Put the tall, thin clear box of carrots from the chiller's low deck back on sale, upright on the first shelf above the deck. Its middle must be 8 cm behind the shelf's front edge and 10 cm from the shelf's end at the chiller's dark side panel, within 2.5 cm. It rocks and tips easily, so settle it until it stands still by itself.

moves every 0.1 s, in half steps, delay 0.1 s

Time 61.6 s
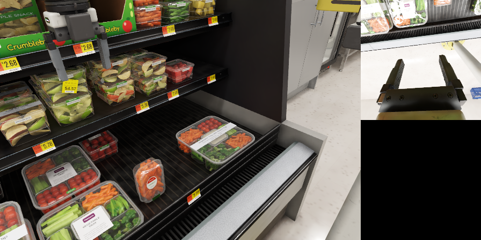C531 R455534349500600500575500566068

hold
R503510506500494500500
R506528513500484500500
R509552525500468500500
R513576537500454502500
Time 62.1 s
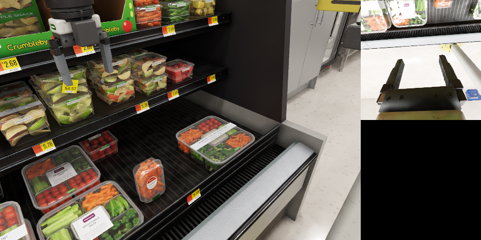C531 R456538351500600500569500572068

R514592547502442502500
R517602550502436502500
R519604552500434502500
R519606552500434502500
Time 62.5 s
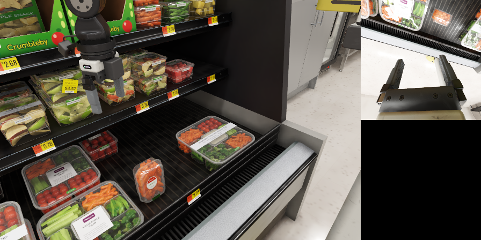C531 R459558361499600501533500594068

R519606552500436502500
R519606552501438504500
R519604552501440504500
R517604550500442502500
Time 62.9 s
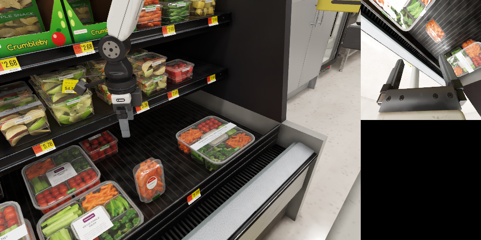C531 R463581372497600499487500599068

R517606550500444502500
R519606550498448502500
R519600550498454502500
R516590546500458502500
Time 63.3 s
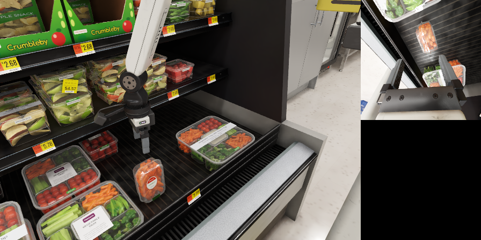C531 R466603383496600497450501587068

R513572535500468502500
R509552525500478502500
R506530515500488502500
R503512506
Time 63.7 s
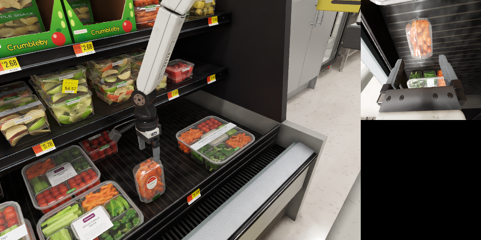C531 R469617390496600496433500574068

hold
hold
R500520498500502500500
R499542496500506500500
R499556496
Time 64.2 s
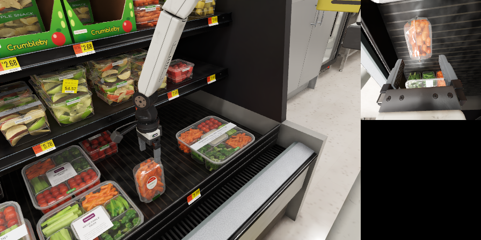C531 R469619390495600496433500574068

R497558496
R498554498
R498544498
R500526498500500500500
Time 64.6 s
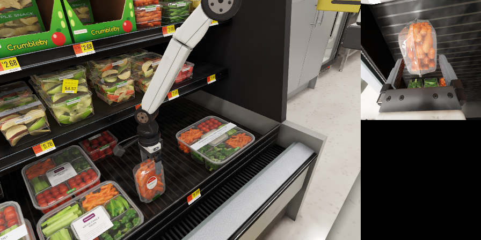C531 R469631389495600496434500575068

hold
R498500500
hold
hold
R500500500500500500480
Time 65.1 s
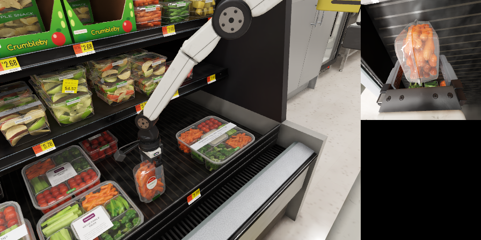C531 R468635389496600496434500575068

hold
hold
hold
R500500500500500500495
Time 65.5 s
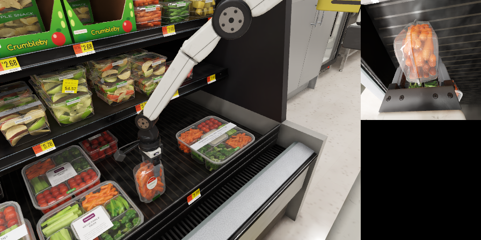C531 R468635389495600496434500575051

hold
R500498502500502500500
R503486508500510500500
R506474515500520500500
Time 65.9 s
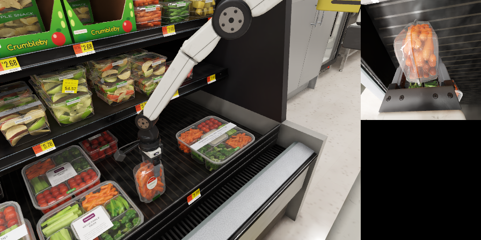C531 R469635389496600496435500576051

R510478529500540500500
R518490542500558500500
R521496550500568500500
R519496554500572500500
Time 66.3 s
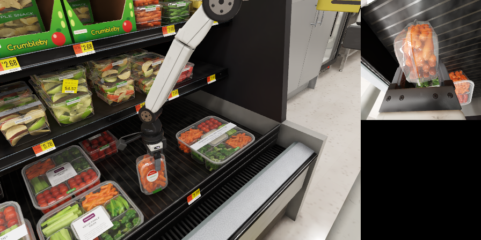C531 R471631395495600498458500591051

R521500554500572500500
R523500551500570500500
R520500546500566500500
R515502540500556500500
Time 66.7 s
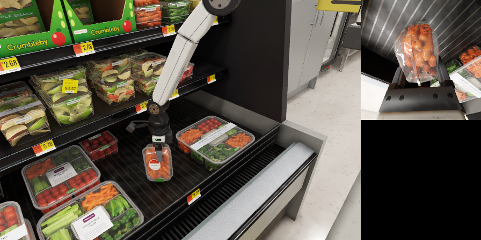C531 R476631406495600501509500600051

R511514525500536500500
R506522511500516502500
R502516502
hold
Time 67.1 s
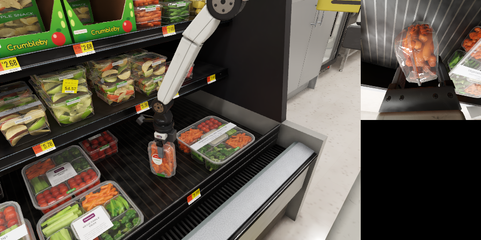C531 R478634412495600502537500593051

R500500500500500500500
hold
R500502500500500500517
hold
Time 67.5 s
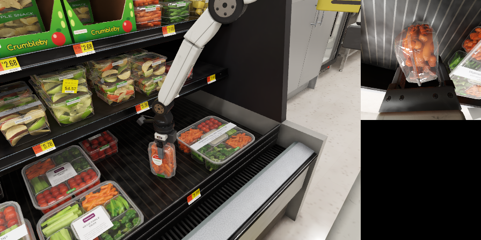C531 R478635412494600502537500593051

hold
hold
R500502498500500502500
R502500498506500511500
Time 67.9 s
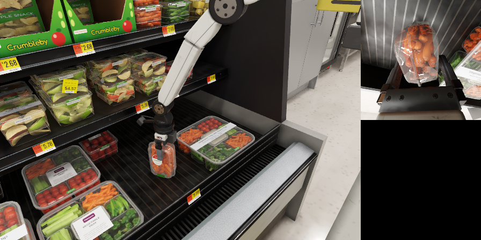C531 R478635412494600502537500593068

R506500497509500523500
R508500497515500534500
R508502497517500540500
R506504497520500546500
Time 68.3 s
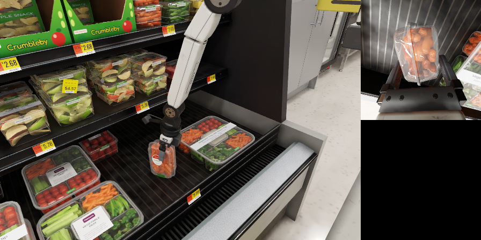C531 R479635412475596510537500593068

R504508497521500550500
R504512499523500551500
R496514503523500555500
R492516503523500553500
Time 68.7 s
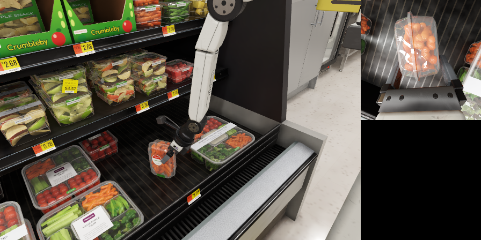C531 R480637411443579523537500593068

R492512503518500542500
R494506503512500529500
R496502503
hold
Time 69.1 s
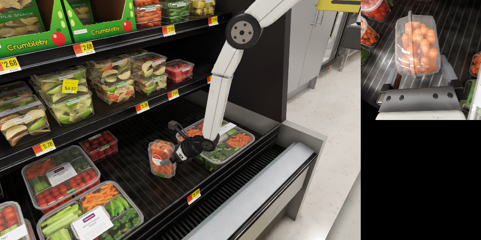C531 R479640412424557531537500593068

R500500500500500500500
hold
R500502500500500500480
hold
R500500500
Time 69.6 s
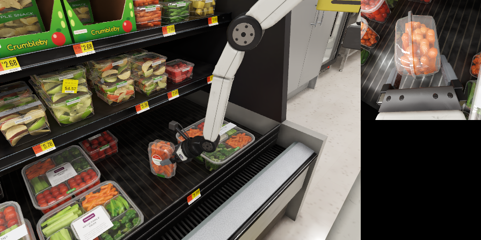C531 R479640412424557531537500593058

R500500500500500500495
hold
hold
R500494500
R500474500
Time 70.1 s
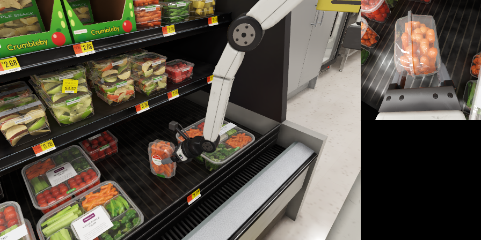C531 R479640412424557531537500593051

R498450500
R500428502
R504418501
R511408509500502502500
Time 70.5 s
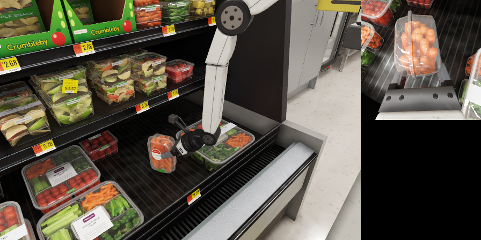C531 R479631412424558531537500593051

R521400519500504502500
R535396536500508502500
R551402550500510502500
R565416564502514500500
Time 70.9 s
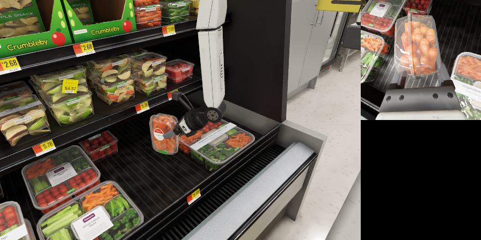C531 R484610416425557533540500592051

R575432577502516500500
R582444584500516502500
R588450585500516502500
R588452587500518502500
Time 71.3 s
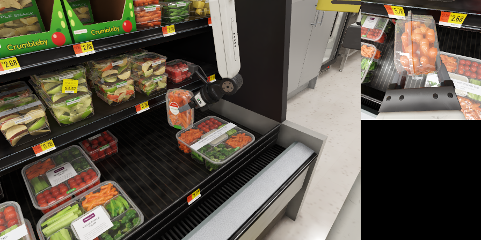C531 R499595431429558540550500587051

R588452587500518500500
R588452585502518500500
R588454585502518500500
R586454586500518502500
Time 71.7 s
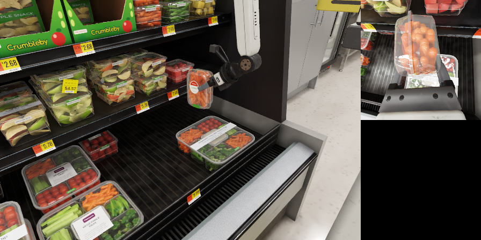C531 R518585450435558549560500580051

R588452585500518502500
R586454584500516500500
R579458576500516500500
R565464564502514500500
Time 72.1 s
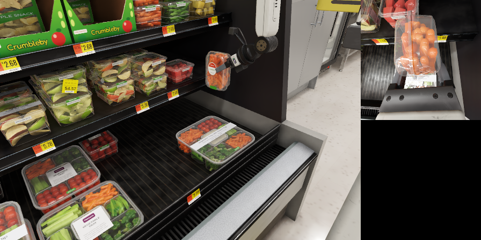C531 R536576468441558557570500572051

R546474544502510500500
R528484527
hold
hold
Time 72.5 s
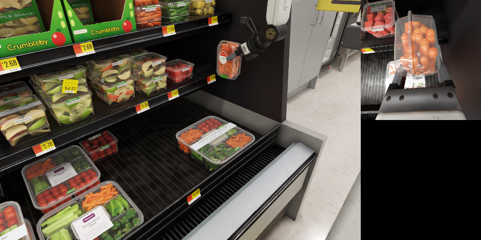C531 R546570479446558561575500566051

hold
hold
R486498516
R472500534
R458500550
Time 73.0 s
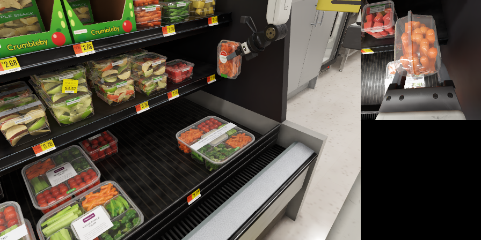C531 R545570480446558561575500566051

R449500559
R446498564
R448500563
R451500559
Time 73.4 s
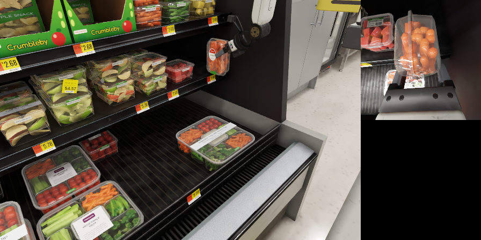C531 R535570492446558561575500566051

R454502552502500502500
R460502548
R465504541
R477508527
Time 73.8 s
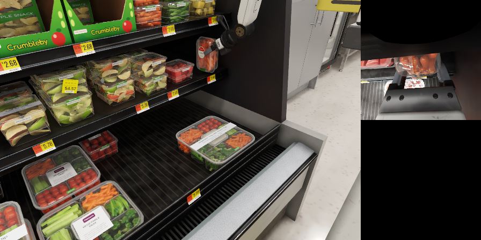C531 R525571504446557562575500566051

R489514511
hold
hold
hold
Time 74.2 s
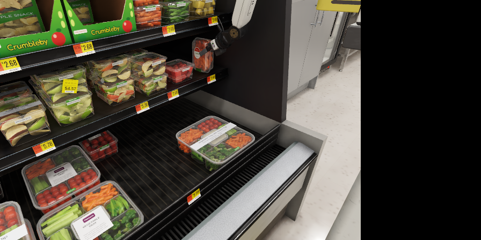C531 R522573508445557562575500566051

R500504498498500500517
hold
R500502500500500500500
hold
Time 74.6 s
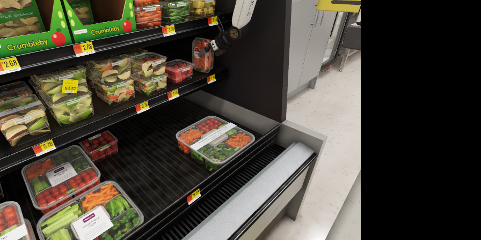C531 R522574507445557561575500566068

R507500493
R521498477
R533496461
R540496452
R549496443
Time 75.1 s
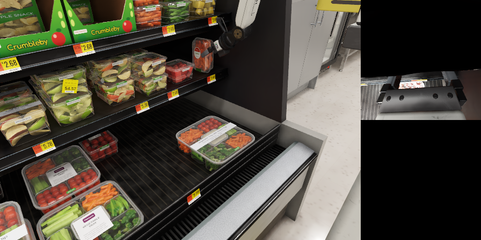C531 R526573503445557561575500566068

R558496432
R554496434
R542498448
R526498468
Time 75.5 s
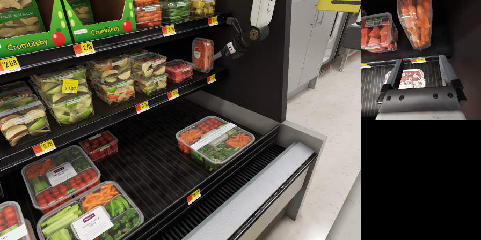C531 R537572490446557561575500566068

R512500486
hold
hold
hold
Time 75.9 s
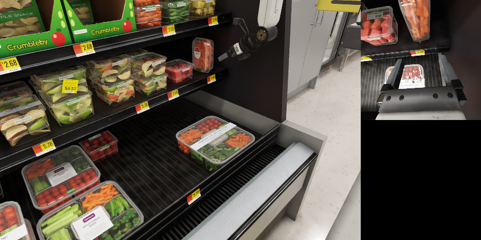C531 R541572486445557562575500566068

hold
hold
hold
hold
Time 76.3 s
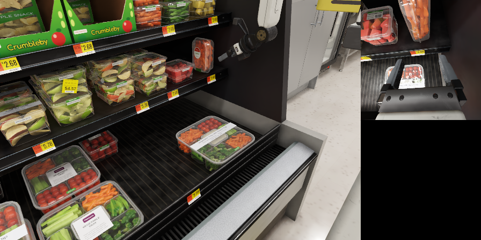C531 R541572486445557561575500566068

hold
hold
